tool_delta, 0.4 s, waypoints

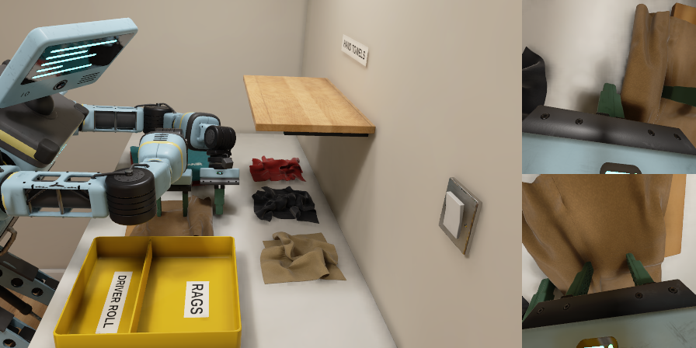R -214 637 1172, 2 100 0, -100 2 -7, 60. L -85 643 1203, 4 91 -41, -99 0 -10, 0. Base. Camera 661, 2 40 92, 100 -5 0

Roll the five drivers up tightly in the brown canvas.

R500500502500500500501 L499503501500500500501 B500500500
